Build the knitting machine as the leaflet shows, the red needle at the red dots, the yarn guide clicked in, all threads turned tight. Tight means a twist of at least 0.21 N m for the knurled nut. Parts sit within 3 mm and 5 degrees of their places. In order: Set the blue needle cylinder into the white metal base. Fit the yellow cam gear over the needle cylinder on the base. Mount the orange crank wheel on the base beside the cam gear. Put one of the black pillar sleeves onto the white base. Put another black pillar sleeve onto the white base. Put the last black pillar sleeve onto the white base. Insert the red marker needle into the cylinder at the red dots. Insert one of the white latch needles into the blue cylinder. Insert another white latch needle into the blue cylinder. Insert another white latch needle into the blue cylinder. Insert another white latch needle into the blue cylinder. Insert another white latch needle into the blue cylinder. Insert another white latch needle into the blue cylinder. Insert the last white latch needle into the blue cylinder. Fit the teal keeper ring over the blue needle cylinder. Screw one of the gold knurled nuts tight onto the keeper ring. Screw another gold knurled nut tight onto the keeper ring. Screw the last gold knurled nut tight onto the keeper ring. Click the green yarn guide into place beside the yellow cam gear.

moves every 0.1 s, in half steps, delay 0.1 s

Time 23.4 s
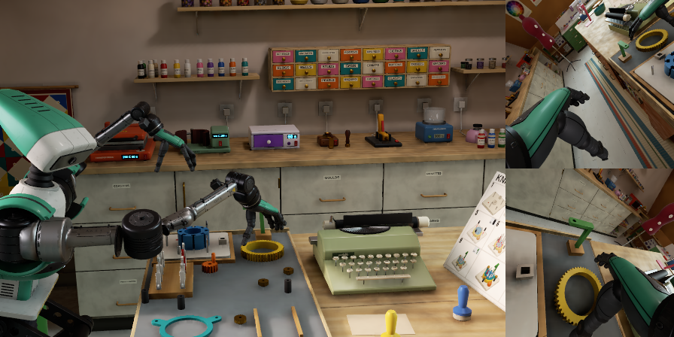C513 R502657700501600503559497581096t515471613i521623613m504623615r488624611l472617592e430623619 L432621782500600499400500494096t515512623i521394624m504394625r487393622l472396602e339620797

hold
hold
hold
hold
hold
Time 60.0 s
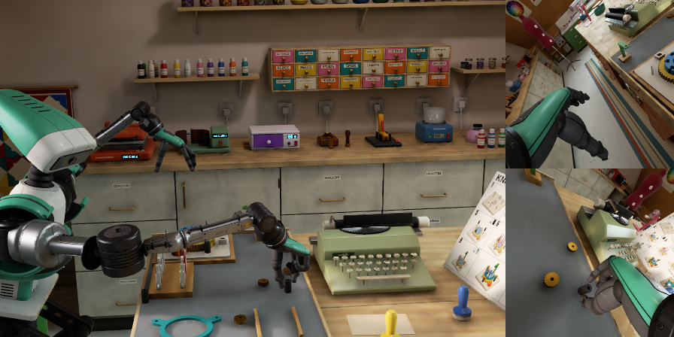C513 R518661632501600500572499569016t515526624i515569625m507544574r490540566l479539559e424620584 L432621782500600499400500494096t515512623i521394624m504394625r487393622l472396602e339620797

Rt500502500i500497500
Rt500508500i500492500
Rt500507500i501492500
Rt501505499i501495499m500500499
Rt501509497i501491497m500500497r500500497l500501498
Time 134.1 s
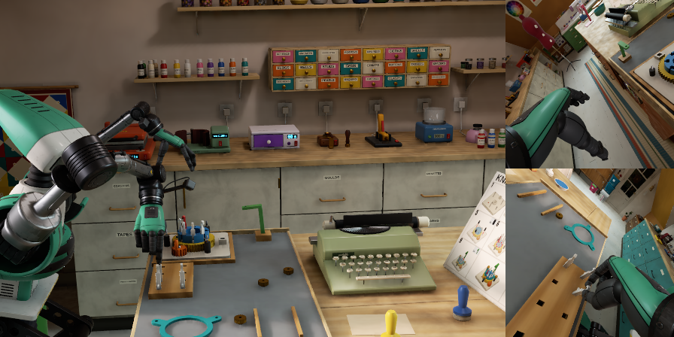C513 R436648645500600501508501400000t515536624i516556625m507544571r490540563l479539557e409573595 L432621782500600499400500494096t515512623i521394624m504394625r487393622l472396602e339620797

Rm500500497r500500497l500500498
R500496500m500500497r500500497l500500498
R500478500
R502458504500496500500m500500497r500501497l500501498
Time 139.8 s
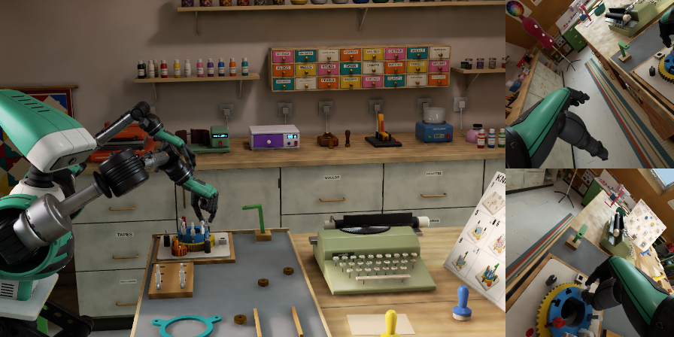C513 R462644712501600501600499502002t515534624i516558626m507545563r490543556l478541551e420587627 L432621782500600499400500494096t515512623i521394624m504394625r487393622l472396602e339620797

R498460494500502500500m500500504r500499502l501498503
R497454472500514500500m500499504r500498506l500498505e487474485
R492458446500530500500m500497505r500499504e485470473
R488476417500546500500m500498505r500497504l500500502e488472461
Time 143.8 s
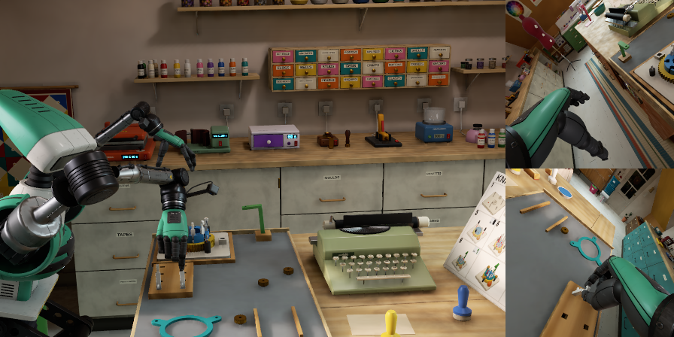C513 R452649633500600500507500400000t515535624i516555625m506544570r490540562l479540556e411580587 L432621782500600499400500494096t515512623i521394624m504394625r487393622l472396602e339620797

Rm500500497r500500497l500500498
hold
Rm500500497r500501497l500501498
R500488500
R500466500m500500497l500501498e486484499
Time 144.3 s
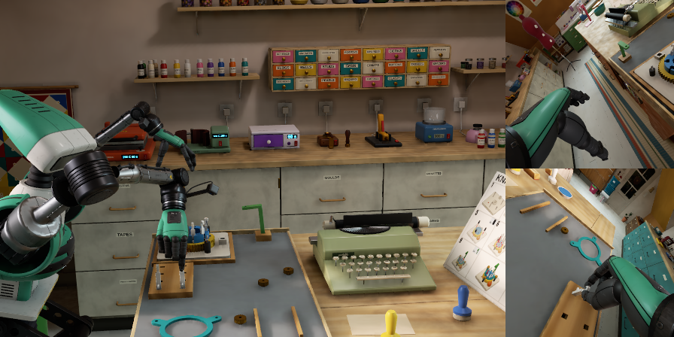C513 R452648633500600500507500400000t515535624i516555626m506544566r491540559l479540553e411580587 L432621782500600499400500494096t515512623i521394624m504394625r487393622l472396602e339620797

R501452516500486500500m500501498r499501498
R504452548500462500500
R507460576500440500500
R510466593500428500500m500500499r500502499l500501499e500482536
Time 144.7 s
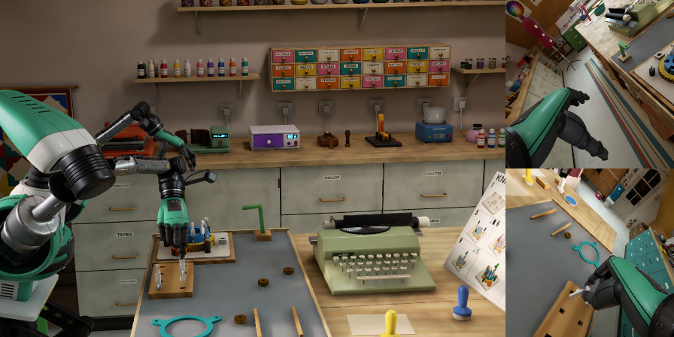C513 R452640638500600501520501402000t515535624i516555626m506545563r490542556l478541551e409577589 L432621782500600499400500494096t515512623i521394624m504394625r487393622l472396602e339620797

R510468599500424500500e500484536
R510468601500422500500e503490530
R510468599502420500500e505496524
R510468601502420500500e507500520
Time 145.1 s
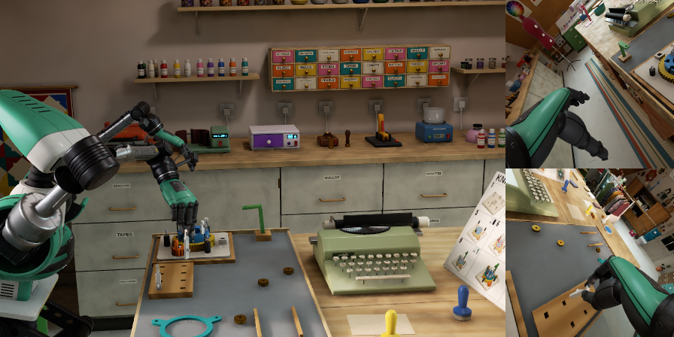C513 R454633659499600500569500427000t515535624i516555626m507545563r490543555l478542551e410574597 L432621782500600499400500494096t515512623i521394624m504394625r487393622l472396602e339620797

R508468600502422498500e509504520
R508470600502422498500e511508521
R510470599502420500500e515512521
R510468601502420500500e519518523
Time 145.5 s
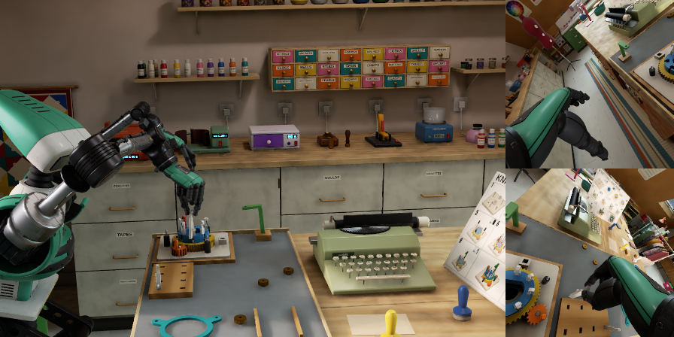C513 R456626680500600500597500477000t515535624i516555626m507545563r490543555l478542551e411574602 L432621782500600499400500494096t515512623i521394624m504394625r487393622l472396602e339620797

R510468601502422500500e523522529
R510468601502422500500e526528535
R510474595504420500500e528534535
R508488584504420500500e530542535
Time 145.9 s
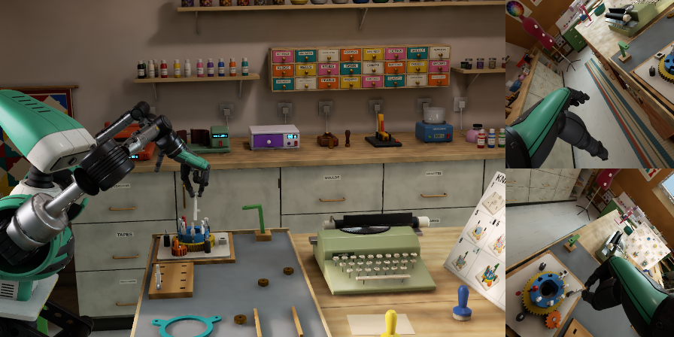C513 R458619702500600499594500535000t515535624i516555626m507545563r490543555l478542551e416578610 L432621782500600499400500494096t515512623i521394624m504394625r487393622l472396602e339620797

R509512570504436500500
R508542552502462500500
R503560532502482500500
R499562514
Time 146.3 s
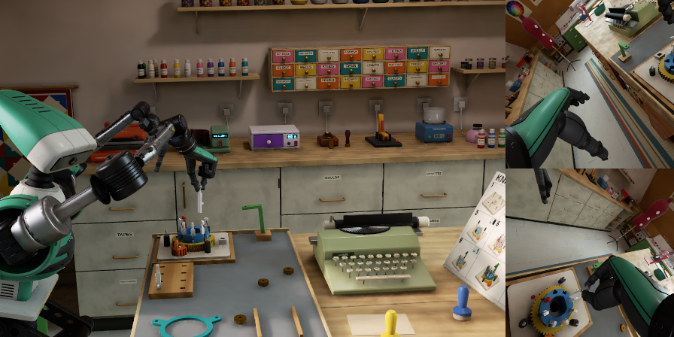C513 R459621717500600500569500573000t515535624i516555626m507545563r490543555l478542551e422587617 L432621782500600499400500494096t515512623i521394624m504394625r487393622l472396602e339620797

R500546502
R500522498
hold
hold
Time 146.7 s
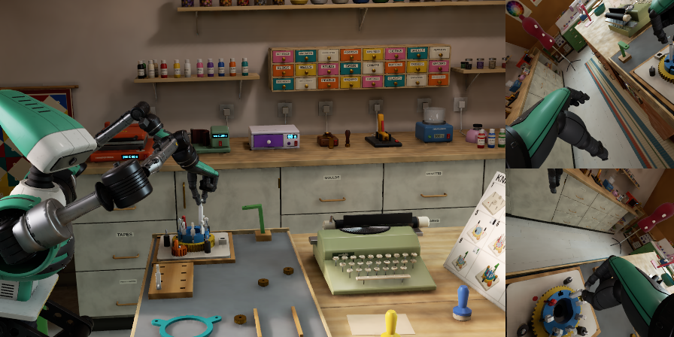C513 R459631719500600501567499574000t515535624i516555626m507545563r490543555l478542551e424591617 L432621782500600499400500494096t515512623i521394624m504394625r487393622l472396602e339620797

hold
R500502500502500498500
R500504500508498492500e499496484
R498506500508498492500
R498506500504498496500
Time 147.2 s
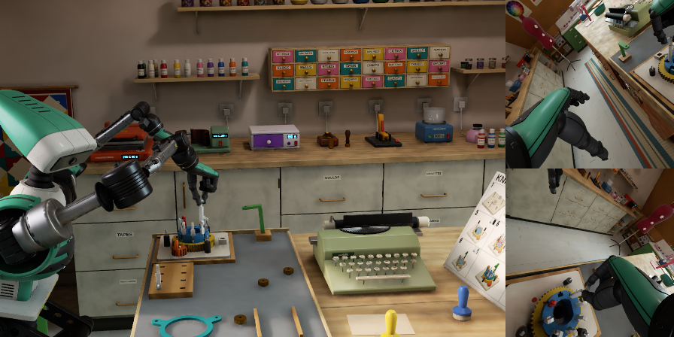C513 R459632719503600503566496575000t515535624i516555626m507545563r490543555l478542551e424591616 L432621782500600499400500494096t515512623i521394624m504394625r487393622l472396602e339620797

R500510500
R500512500
R500512500
R500510500
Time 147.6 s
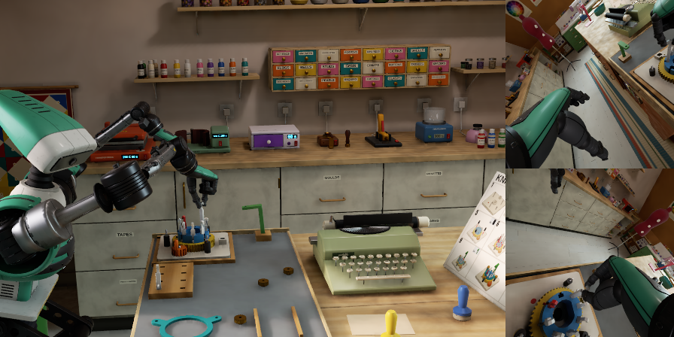C513 R459634719504600505566493575000t515535624i516555626m507545563r490543555l478542551e424592614 L432621782500600499400500494096t515512623i521394624m504394625r487393622l472396602e339620797

R500510500
R498510500
R498510500
R500510500
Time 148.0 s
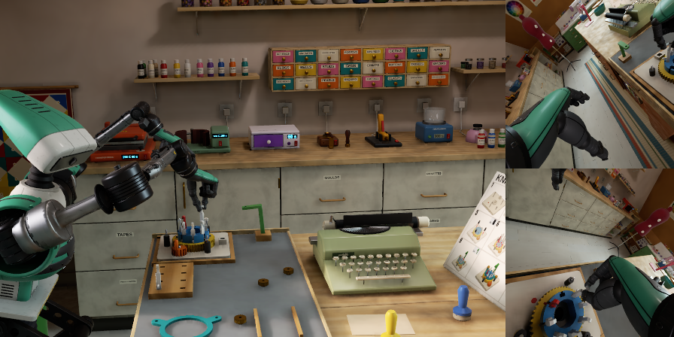C513 R459636719504600505566493575000t515535624i516555626m507545563r490543555l478542551e424593614 L432621782500600499400500494096t515512623i521394624m504394625r487393622l472396602e339620797

R500512500
R500512498t503515495
R500510498
R500510500
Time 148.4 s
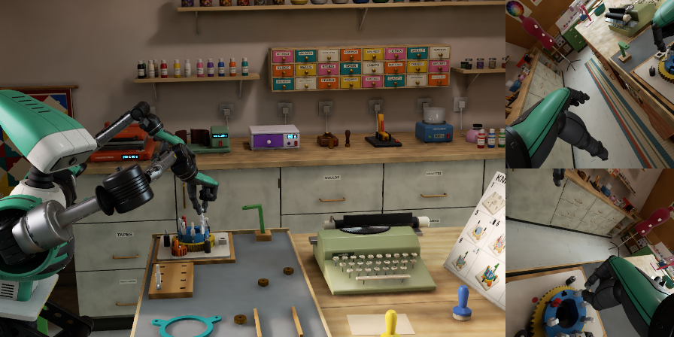C513 R459639719504600505566493575000t515535624i516555626m507545563r490543555l478542551e425594614 L432621782500600499400500494096t515512623i521394624m504394625r487393622l472396602e339620797

R500510500
R498510500
R500510500
R500512500
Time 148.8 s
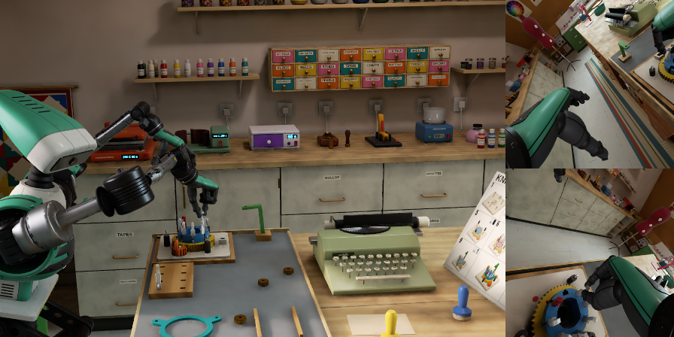C513 R459641719504600505566493575000t516535624i516555626m507545563r490543555l478542551e425594614 L432621782500600499400500494096t515512623i521394624m504394625r487393622l472396602e339620797

R500512500
R498510500
R498506500e498496498
hold
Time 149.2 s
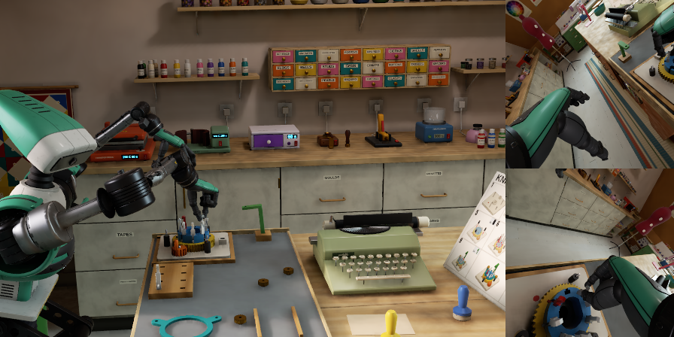C513 R459644719504600505566493575000t516535624i516555626m507545563r490543555l478542551e426596614 L432621782500600499400500494096t515512623i521394624m504394625r487393622l472396602e339620797

R500502500
hold
hold
Rt501507498i501493497
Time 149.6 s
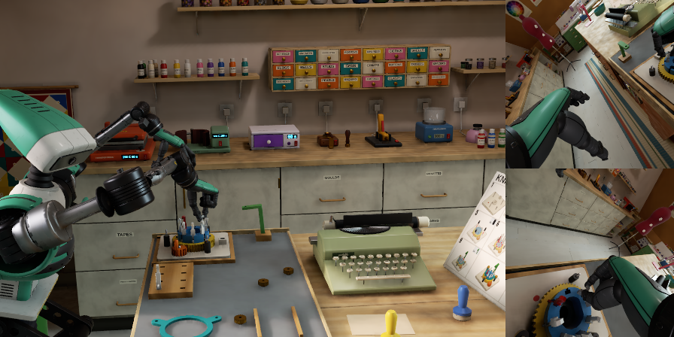C513 R459644719504600505566493575000t516535624i516555626m507545563r490543555l478542551e425595614 L432621782500600499400500494096t515512623i521394624m504394625r487393622l472396602e339620797

R500500498t500499500i500499500
Ri500501500
R500496500t500498500i500501500
R498478500t500498500i500502500
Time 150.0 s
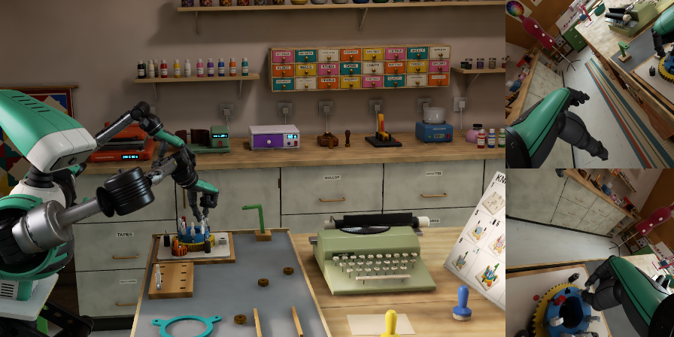C513 R459644719504600505566493575002t515533624i516557626m507545563r490543555l478542551e425595614 L432621782500600499400500494096t515512623i521394624m504394625r487393622l472396602e339620797

R498456496500504500500t500498500i499503500
R493452472500522500500t500494500i499508499m500499504r500498504l500498503
R485464443500544500500t500496500i499507499l500499503e475452469
R478484419498562500500t500499500i500504500m500498505r500498507l501498506e468444463
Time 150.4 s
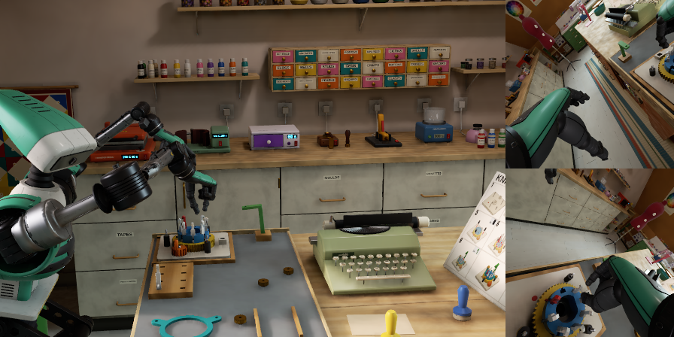C513 R458636715505600505574493567009t515529624i515562625m507544565r490542558l478541552e424591613 L432621782500600499400500494096t515512623i521394624m504394625r487393622l472396602e339620797

R474498405498574502500i500501500m500500506r500500504l501499503e468450465
R474506401498578502500r500500504e469458469
R474508399498580502500m500501504l500500502e471464477
R474508399498580502500r500500502e475472481
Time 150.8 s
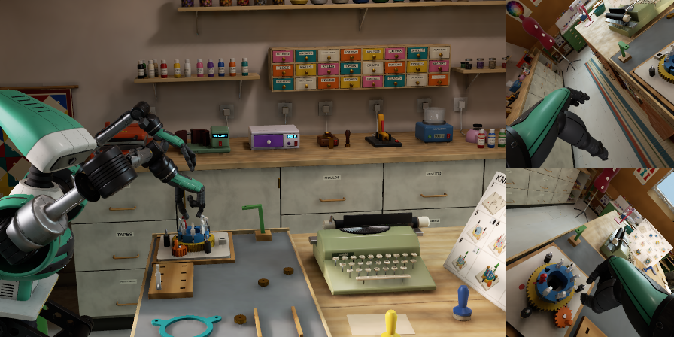C513 R453636695505600502598495520010t515529624i515565625m507543571r490541563l479540556e417581604 L432621782500600499400500494096t515512623i521394624m504394625r487393622l472396602e339620797

R474508399498580504500m499500502r500500502e479478481
R472508399498580504500l500500502e481482483
R473508397500580502500m500500501r500499501e483486479
R472508399500580502500m500500501e485490475
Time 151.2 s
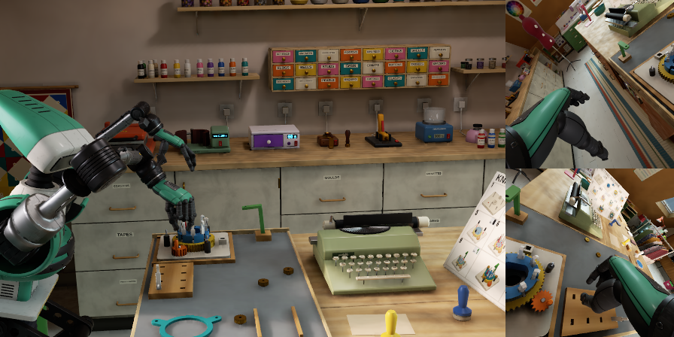C513 R448638673503600500593497463010t515529624i515565625m506543573r490541566l478540559e412576599 L432621782500600499400500494096t515512623i521394624m504394625r487393622l472396602e339620797

R472508399500580504500e485494473
R472508399500580504500e485498467
R472508399500578504500e486502461
R472506399500578502500e482504455
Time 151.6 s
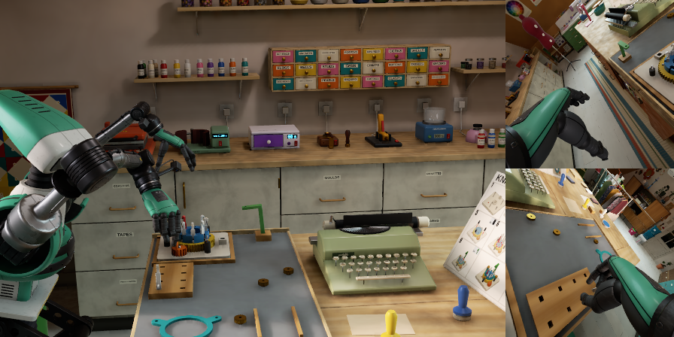C513 R443639654502600501562499422010t515529624i515565625m506543574r490540566l478540559e409575593 L432622782500600499400500494096t515512623i521394624m504394625r487393622l472396602e339620797

R472510403500576502500e470492461
R479516427500558502500e473490473
R488520455500536502500
R493516480500518502500
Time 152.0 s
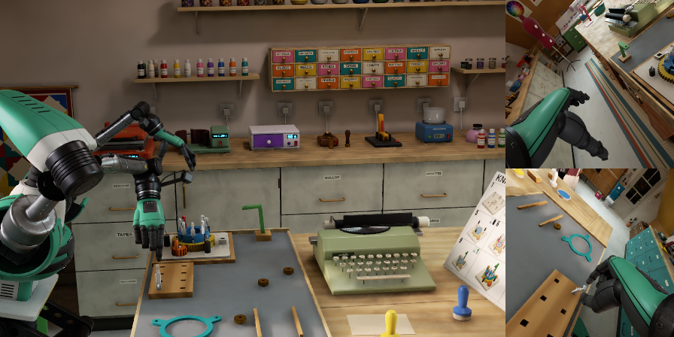C513 R438641635501600501515501401010t515529624i515565625m506543574r490540566l478540560e403574584 L432621782500600499400500494096t515512623i521394624m504394625r487393622l472396602e339620797

R498506494
hold
hold
R500508500
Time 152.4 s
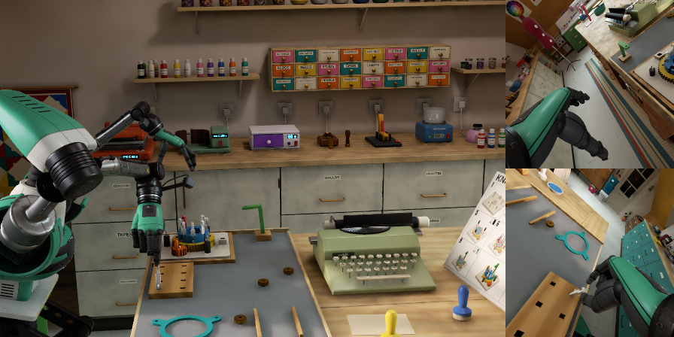C513 R437644632501600501507501400010t515529624i515565625m506543574r490540566l478540560e403575582 L432621782500600499400500494096t515512623i521394624m504394625r487393622l472396602e339620797

R500518500
R500522500
R500520500
R500512500
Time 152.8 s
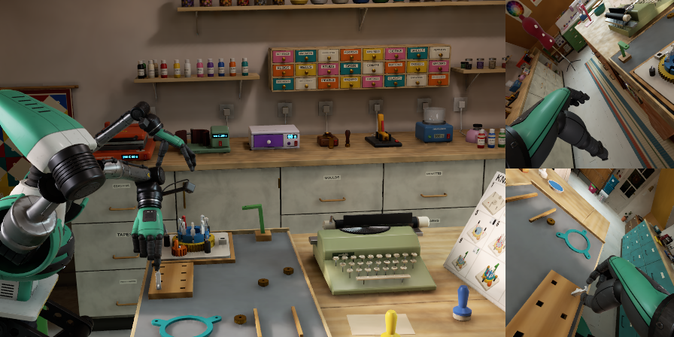C513 R437647632501600501508501400010t515529624i515565625m506543574r490540566l478540560e405576583 L432621782500600499400500494096t515512623i521394624m504394625r487393622l472396602e339620797

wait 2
Rt500503500i500498500
Rt499505500i500495500
hold
Rt500504500i501495500
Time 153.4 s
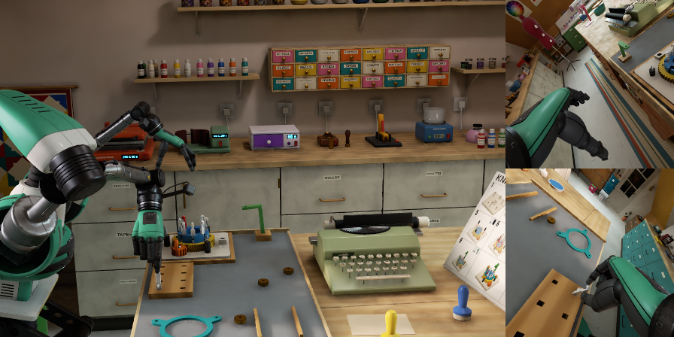C513 R437648632501600501508501400006t515532624i515563625m506543574r490540566l478540560e405576583 L432621782500600499400500494096t515512623i521394624m504394625r487393622l472396602e339620797

Rt500504500i500495500
Rt500504500i500495500
Rt500502499i500498499
Rt501507497i501493497m500500498r500500499l501500499
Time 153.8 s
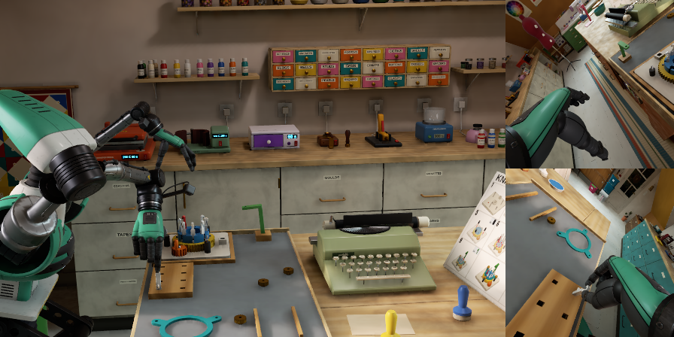C513 R437648632501600501508501400001t515535625i516558626m506543574r490540566l478540560e405576583 L432621782500600499400500494096t515512623i521394624m504394625r487393622l472396602e339620797

Rt502512495i502488495m500500497r500500497l501500497
Rt502514495i503487495m500500497
Rm500500497r500500497l501500497
Ri502487495m500500497r500500497
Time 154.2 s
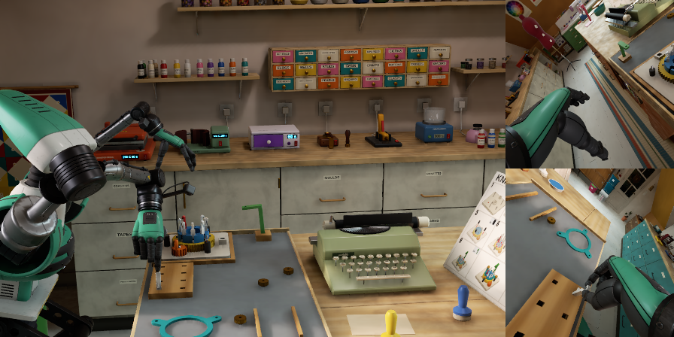C513 R437648632501600501508501400000t515536624i516557625m506544572r490540563l479540557e405576583 L432621782500600499400500494096t515512623i521394624m504394625r487393622l472396602e339620797

Rm500500497r500500497l500500498
Rm500500497r500500497l500500498
hold
R500496500m500500497r500501497l500501498
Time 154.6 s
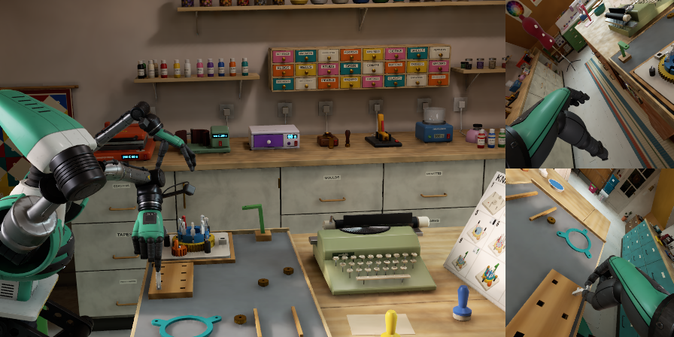C513 R437648632501600501508501400000t515536624i517556625m506544568r490540560l479540554e405576583 L432621782500600499400500494096t515512623i521394624m504394625r487393622l472396602e339620797

R500478500
R500456502500496500500m500500497l500501498
R501444516500482500500
R504444534500466500500m500501498r499501499l500501499
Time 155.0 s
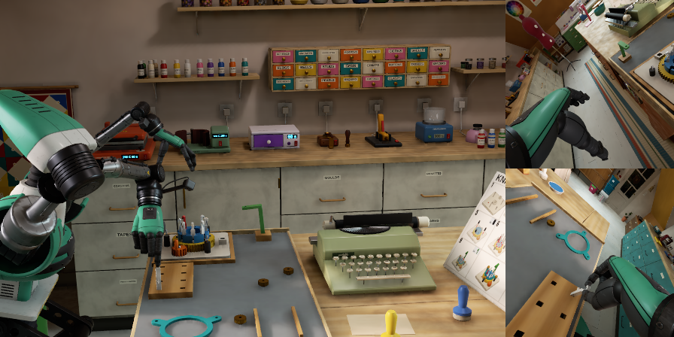C513 R437645632501600501508501400000t515536624i516556625m506544565r490541557l479541552e404575582 L432621782500600499400500494096t515512623i521394624m504394625r487393622l472396602e339620797

R509458556500446500500e495480524
R513472571498430502500e501486526
R515480577500424500500r500502499e505494522
R515482577500422500500e507500512
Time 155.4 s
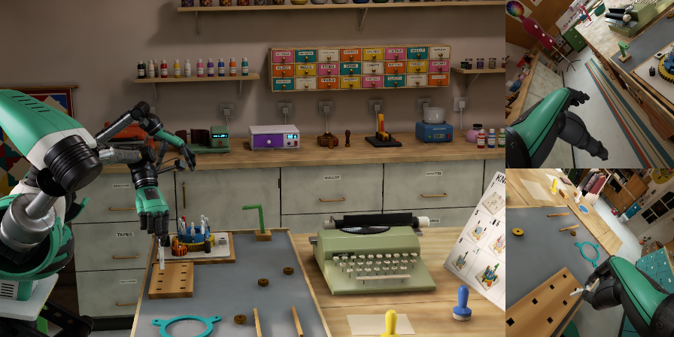C513 R438635641500600501538501408000t515536624i516556625m506545563r490541556l478542551e403571587 L432621782500600499400500494096t515512623i521394624m504394625r487393622l472396602e339620797

R515480577500420500500e508500508
R513480577502420500500e508506504
R513480577502422500500e510510500
R515482577502422500500e514514501
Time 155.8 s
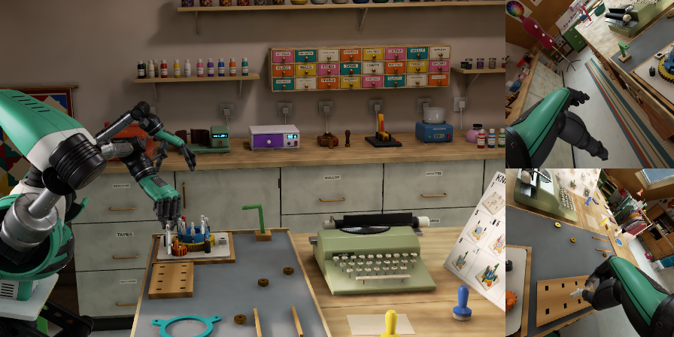C513 R441630658500600500583500444000t515536624i516556625m506545563r490543556l478542551e404571589 L432621782500600499400500494096t515512623i521394624m504394625r487393622l472396602e339620797

R515480579502422500500
R513480577502422500500
R513480577502420500500
R515480577502420500500e528528509
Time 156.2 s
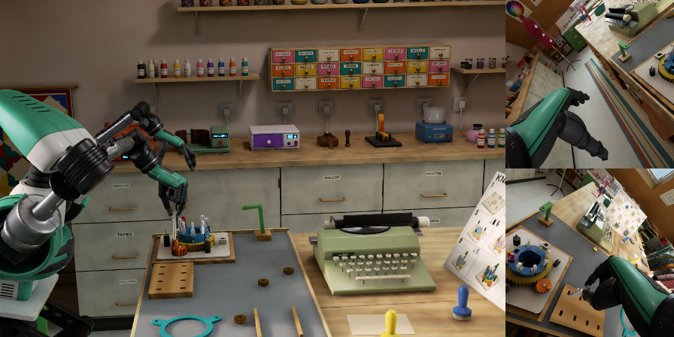C513 R444626675500600499600500499000t515536624i516556625m506545563r490543556l478542551e408575590 L432621782500600499400500494096t515512623i521394624m504394625r487393622l472396602e339620797

R515480579502422500500e529528517
R515480579504422502500e535534526
R515480579504420502500e539538534
R515480577504420500500
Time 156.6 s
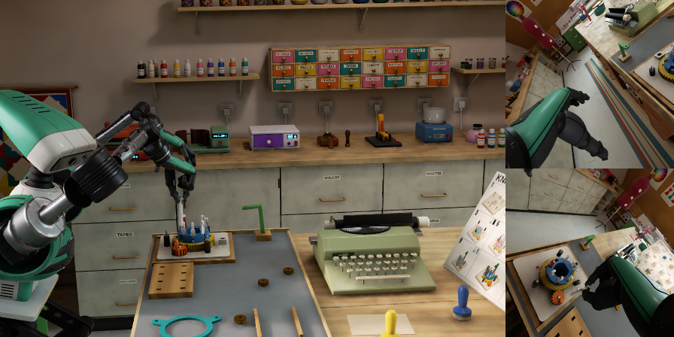C513 R447621694500600499580500560000t515536624i516556625m506545563r490543556l478542551e415581595 L432621782500600499400500494096t515512623i521394624m504394625r487393622l472396602e339620797

R513480577502422500500
R513484575502422502500
R511494569502422502500
R509510556502426500500
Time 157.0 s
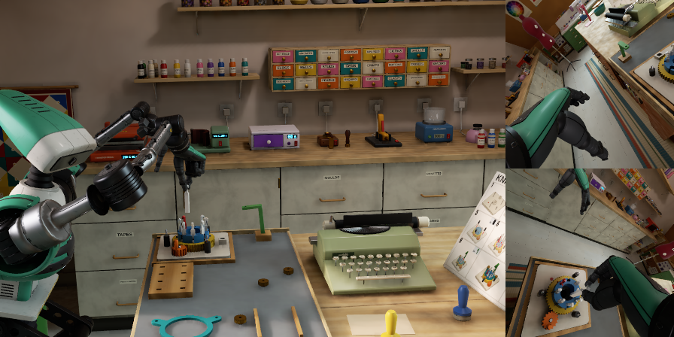C513 R450616710500600500533500594000t515536624i516556625m506545563r490543556l478542551e423590608 L432621782500600499400500494096t515512623i521394624m504394625r487393622l472396602e339620797

R508534546502448500500e513538561
R506554536502474500500e506530534
R503560520
R502556506502498498500
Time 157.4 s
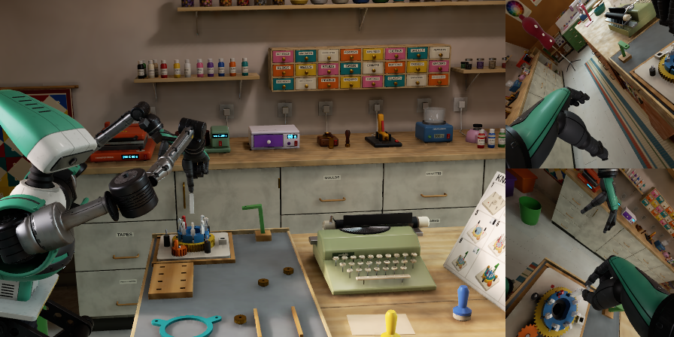C513 R452623721499600500495500600000t515536624i516556625m506545563r490543556l478542551e426599622 L432622782500600499400500494096t515512623i521394624m504394625r487393622l472396602e339620797

R500534500
R500512498
hold
hold
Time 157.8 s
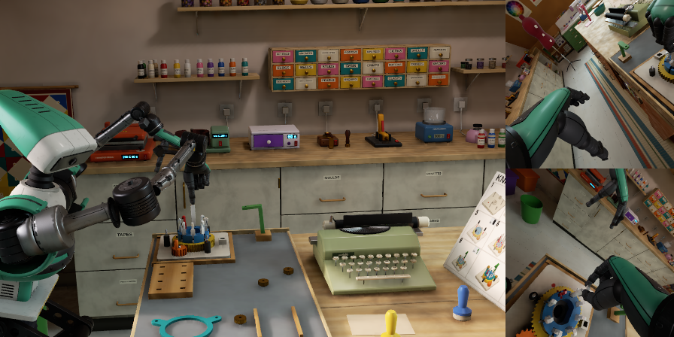C513 R452631721500600501494499600000t515536624i516556625m506545563r490543556l478542551e428603621 L432621782500600499400500494096t515512623i521394624m504394625r487393622l472396602e339620797

R498500500500502500500t503513496i502488496
R500502498502506500500
R500504498504510500500
R498508498504508500500
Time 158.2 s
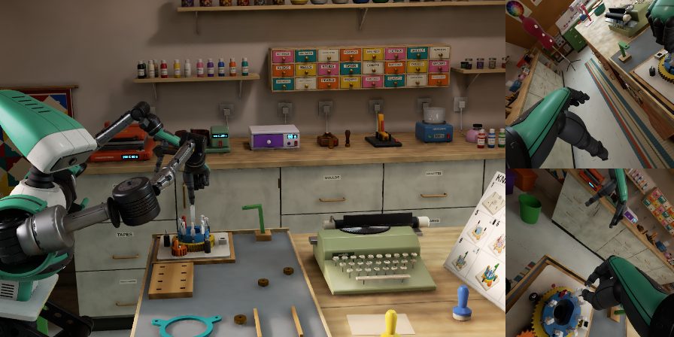C513 R452631722500600502496498600000t515537624i517557625m506545563r490543556l478542551e428603620 L432621782500600499400500494096t515512623i521394624m504394625r487393622l472396602e339620797

R498510498
R498510500
R500510500
R500500500
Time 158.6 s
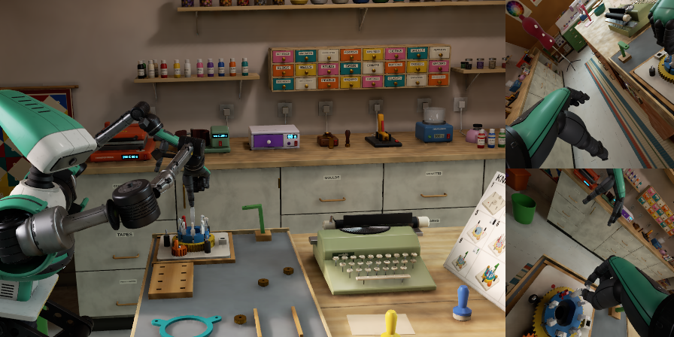C513 R452633721500600504500496600000t516537624i517557625m506545563r490543556l478542551e428604618 L432621782500600499400500494096t515512623i521394624m504394625r487393622l472396602e339620797

hold
R500500500
hold
hold
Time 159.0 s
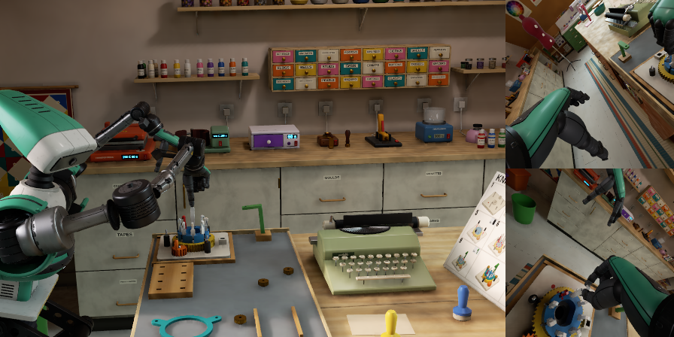C513 R452633721500600504500496600000t516537624i517557625m506545563r490543556l478542551e428604618 L432621782500600499400500494096t515512623i521394624m504394625r487393622l472396602e339620797

hold
R500496500
R500492500
hold
